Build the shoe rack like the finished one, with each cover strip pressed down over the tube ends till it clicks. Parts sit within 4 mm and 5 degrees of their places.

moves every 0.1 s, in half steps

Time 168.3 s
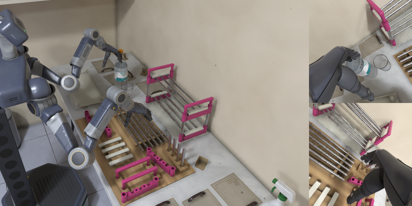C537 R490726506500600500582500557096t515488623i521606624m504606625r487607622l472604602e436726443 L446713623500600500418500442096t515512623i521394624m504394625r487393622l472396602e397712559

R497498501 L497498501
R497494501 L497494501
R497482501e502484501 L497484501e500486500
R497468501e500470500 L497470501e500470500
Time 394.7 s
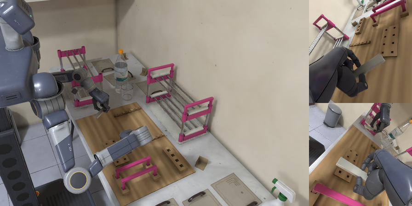C537 R479746478495599509449489586009t518530607i518563608m506545562r490543556l478542551e442711405 L440748547510599496408511538009t518470607i518437608m506455562r490457556l478458551e338724576

R445482594498502499500e525508528 L452452584501462503500
R445482596e529510534 L455452583502460501500
R445482596e533510543 L456452581500460500500
R446484597501502498500e537506549 L456452581499462502500
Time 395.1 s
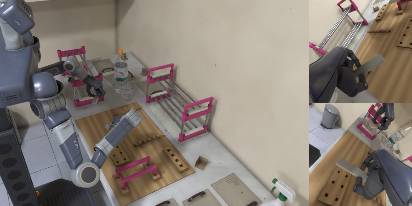C537 R466742501495600508450491586009t518530607i518563608m506545562r490543556l478542551e448713413 L430737568511599499401511506009t518470607i518437608m506455562r490457556l478458551e328722574

R446484597t500505497i501495499e541502555 L456452581499462502500
R445482596e544500563 L457452582502462501500
R445482596500502500500e545498570 L457456582502462501500
R446482597e546492579 L456462581500460500500
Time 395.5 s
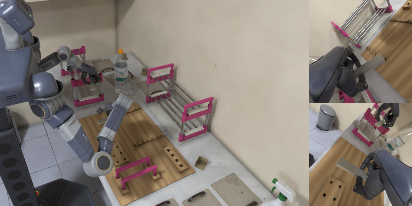C537 R454738522496600507451492587009t517530606i518563608m506545562r490543556l478542551e458713426 L420726586510599502403510477009t518470607i518437608m506455562r490457556l478458551e324720574

R447482595501502498500e542488584 L456476581500460500500
R445484594501502498500e537486590 L456490581500462500500
R447484595e532482595 L456496581502462501500
R447482595500502500500e525476601 L458498580502460501500
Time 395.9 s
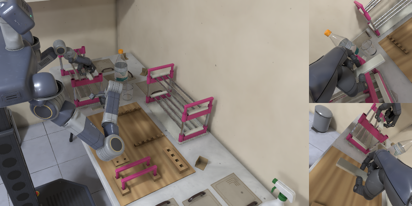C537 R443735544496600506452493587009t517530606i518563608m506545562r490543556l478542551e467709446 L411723604509599505414510450009t518470607i518437608m506455562r490457556l478458551e321719572

R449482596e516474603 L458500580500460500500
R449484596501502498500e507472604 L456498581500462500500e508506497
R449484596e499468602 L456498581502462501500e532522492
R449482596501502498500e490466603 L459498578502462501500e550530491
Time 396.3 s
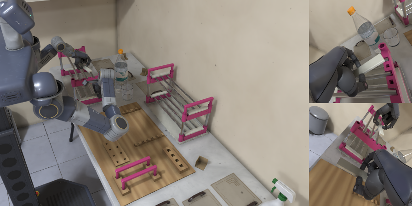C537 R432732562497600505452494588009t517530606i518563608m506545562r490543556l478542551e469703469 L403723620508599507430510429009t518470607i518437608m506455562r490457556l478458551e324721571

R450482594e480464600 L459498578502460501500e554528497
R450482594e472464597 L457500577502460501500e541514511
R450482594501504498500e462462595 L457500577502462501500e518496523
R449482596e452458593 L458498580502462501500e503484534
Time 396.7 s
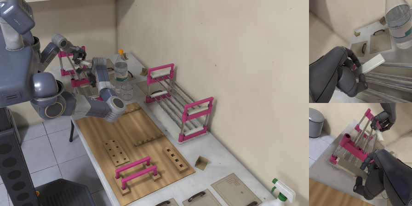C537 R421728583497600505453495588009t517530606i518563608m506545562r490543556l478542551e463695491 L393724638505600508454510412009t518470607i518437608m506455562r490457556l478458551e332724573

R451484592e444458587 L458496580502460501500e501478538
R456488585500502500500e437462577 L458496580502460501500e503478538
R469504565e447476555 L459498578502462501500e505476539
R482518540 L459498578500462500500e506474542
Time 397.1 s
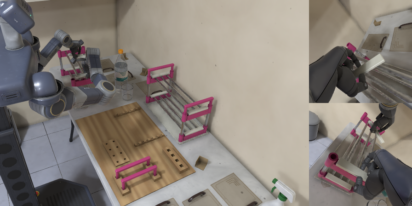C537 R410726603498600504454496589009t517530606i518563608m506545562r490543556l478542551e450687508 L384724657502600510481510402009t518470607i518437608m506455562r490457556l478458551e332719581

R495516515 L459496578500460500500e509470543
L459496578502460501500e511468544
R503500497 L459496578502462501500e514466543
L456496579502462501500e517464545
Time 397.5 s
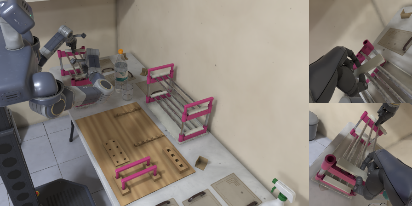C537 R408729607498600504455495589009t517530606i518563608m506545562r490543556l478542551e448687509 L374723677499600509514510401009t518470607i518437608m506455562r490457556l478458551e334711591

L456498579502462501500e521460546
L461500574502462501500e524458544
L469500561502470501500e523462536
L478500540502478501500e519470526
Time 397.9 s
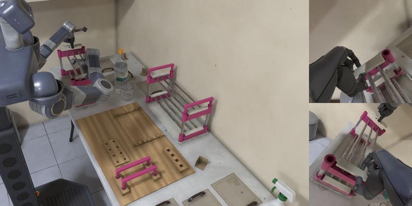C537 R408729607498600504455495589009t517530606i518563608m506545562r490543556l478542551e448687509 L365724693496600509540510409009t518470607i518437608m506455562r490457556l478458551e339703601

L487498519
L494496504502496501500
hold
hold
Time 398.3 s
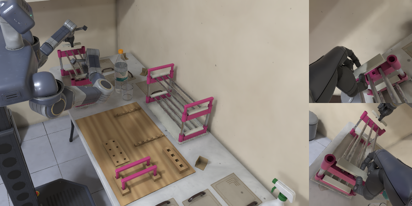C537 R409729607498600504455495589009t517530606i518563608m506545562r490543556l478542551e448687509 L364724696495599509545510411009t518470607i518437608m506455562r490457556l478458551e340701602

hold
hold
R500496496 L500498496
R501496494 L501498494t500495497
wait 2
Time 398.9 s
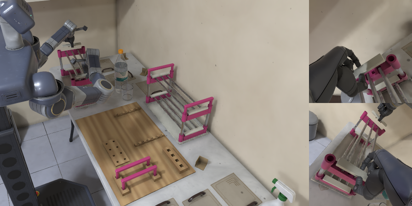C537 R409728607498600504455495589009t517530606i518563608m506545562r490543556l478542551e449687509 L364724696495599509545511411009t518470607i518437608m506455562r490457556l478458551e340701602

hold
R503506497501504503500t500504497i500494497
R505514498501506503500
R503520497499504502500
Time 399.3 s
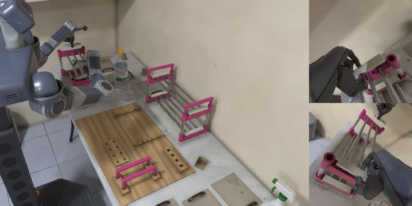C537 R409731607497600505457494590009t517530606i518563608m506545562r490543556l478542551e449688508 L364724696495599509545511411009t518470607i518437608m506455562r490457556l478458551e340701602

R500520496
R498512495
hold
hold
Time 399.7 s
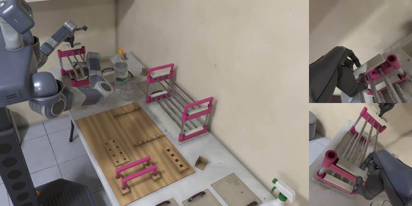C537 R409733606496600504457495590009t517530606i518564608m506545562r490543556l478542551e448690508 L364724696495599509545511411009t518470607i518437608m506455562r490457556l478458551e340701602

hold
hold
R499498497t500503499i501495499
Rt500501500i500498500
Rt500499500i500501500
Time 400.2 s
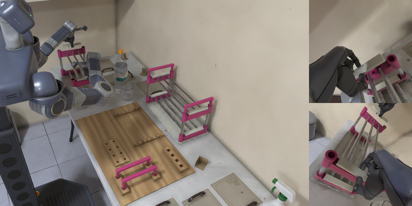C537 R409733607496600504457495590009t517530606i518563608m506545562r490543556l478542551e448690508 L364724696495599509545511411009t518470607i518437608m506455562r490457556l478458551e340701602

Rt500498500i500503500
Rt500496500i500504500
R500496496
R499490497m500499503r500499502l500499501
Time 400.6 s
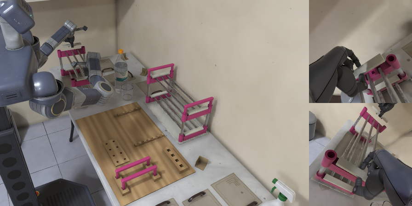C537 R409733607496600504457495590014t517527606i518567608m506545562r490543556l478542551e448690508 L364724696495599509545511411009t518470607i518437608m506455562r490457556l478458551e340701602

R497484501i500501500m500499507r500497503l500500503
R491486511497498497500t500499500m500499509r500498506l500499503
R486490522494496493500r500499504l501498506
R487498519494496493500m500500505r500500503
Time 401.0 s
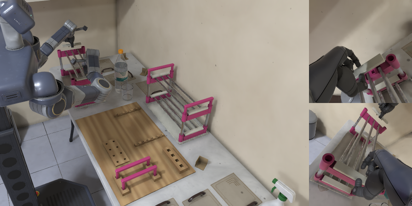C537 R408731609499600502456498590015t517525607i518568608m506543571r490540561l478540555e444686512 L364724696495599509545511411009t518470607i518437608m506455562r490457556l478458551e340701602

R491504509497498497500r500500502l500500503
R497510501r500500502l500500502
R502516496r500500502
R504534491r500500502
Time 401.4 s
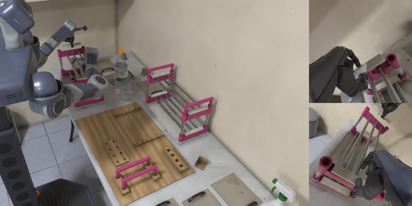C537 R407732611500600500455500589015t517526605i518568608m506543574r490540563l478540558e441685514 L364724696495599509545511411009t518470607i518437608m506455562r490457556l478458551e340701602

R504548486r500500502
R506548487
Rt501496506
R505542493t501494508
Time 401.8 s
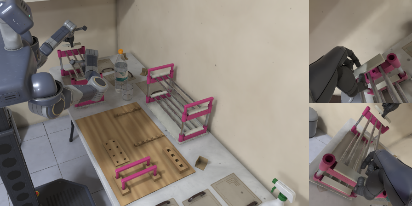C537 R407733610500600501455499589011t516529600i518568608m506543574r490540565l478539559e441686513 L364724695495599509545511411009t518470607i518437608m506455562r490457556l478458551e341701602

Rt502493509
Rt502492510
R505538493t502491511 L502500501
R502514496t502490511 L501508503496500498500
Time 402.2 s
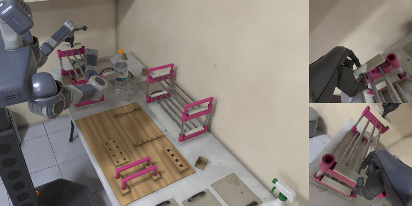C537 R407733611501600501455499589012t516528602i518568608m506543574r490540565l478539559e441685514 L364724695495599509545511411009t518470607i518437608m506455562r490457556l478458551e341701602

R501490498t502490511 L501518503492500494500
R504470495t502491508e513486499 L501522503492500494500
R508456482e528486491 L498518499495500498500
R520458454t500502498e550500472 L499506493
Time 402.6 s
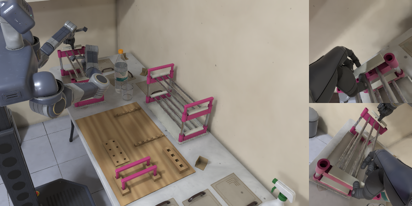C537 R408727610501600500455501589023t518518613i518568608m506543574r490540565l478539559e444683513 L364729697498600504545504411009t518470607i518437608m506455562r490457556l478458551e342701603

R534474432t499506494e561514455 L499498493
R547490414t499507494r500500501
R554498403
R555500400
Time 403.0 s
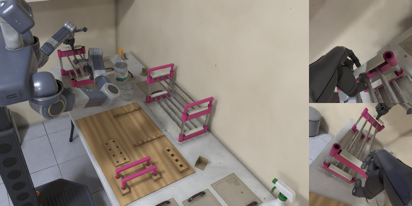C537 R418724593500600501455499589016t517525607i518568608m506543574r490540566l478539559e459689499 L364729696498600504545504411009t518470607i518437608m506455562r490457556l478458551e342701603

R555500400e554528417
R555502400e549524414
R555502400e539524412
R555500400
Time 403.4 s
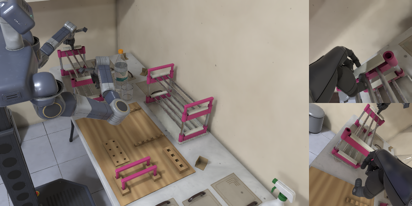C537 R430724572500600501455499589016t517525606i518568608m506543574r490540566l478539559e470695480 L364729696498600504545504411009t518470607i518437608m506455562r490457556l478458551e342701603

R558500399
R558500399
R555500400e509516406
R554502402
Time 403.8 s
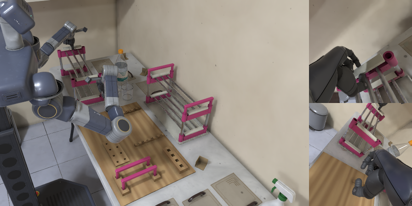C537 R440723553500600501455499589016t517525606i518568608m506543574r490540566l478539559e473701458 L364729696498600504545504411009t518470607i518437608m506455562r490457556l478458551e342701603

R553504405
R544506421
R532510442
R517508471 L499498497
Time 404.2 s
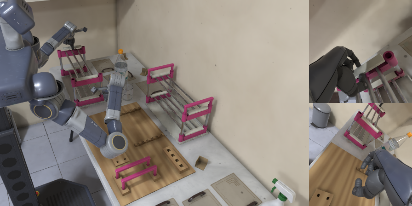C537 R451725534500600501455499589016t517525606i518568608m506543574r490540566l478539559e470705441 L364729696498600504545504411009t518470607i518437608m506455562r490457556l478458551e342701603

hold
R501500498
hold
hold
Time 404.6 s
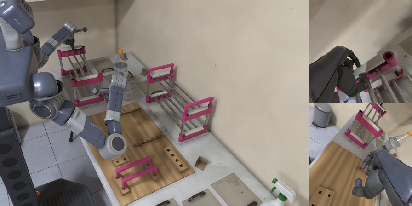C537 R452725533500600500455500589016t517525606i518568608m506543574r490540566l478539559e469705440 L364729696498600504545504411009t518470607i518437608m506455562r490457556l478458551e342701603

hold
R500500496
hold
L499496497
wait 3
L492500492503500499500
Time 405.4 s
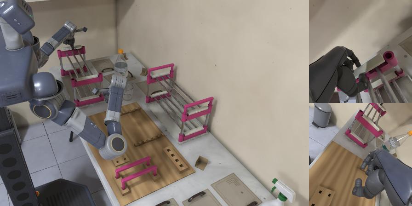C537 R452725533500600500455500589016t517525606i518568608m506543574r490540566l478539559e469705440 L364729696498600504545504411009t518470607i518437608m506455562r490457556l478458551e342701603

L489504491506500501500
R499500497 L490506493504500500500
L495506496
L499510497
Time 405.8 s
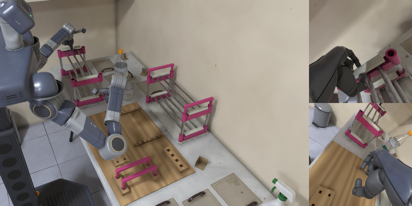C537 R452725533500600500455500589016t517525606i518568608m506543574r490540566l478539559e469705440 L362730695498600506545506411009t518470607i518437608m506455562r490457556l478458551e340703601

L499516497
L499512497
hold
hold
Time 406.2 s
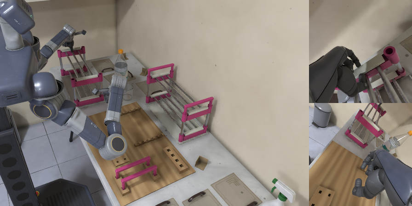C537 R452725533500600500455500589016t517525606i518568608m506543574r490540566l478539559e469705440 L362733695498600506545506411009t518470607i518437608m506455562r490457556l478458551e340704600

hold
Lt500498498i500503499
L501500498t500501500i500501500
Lt500502500i500499500
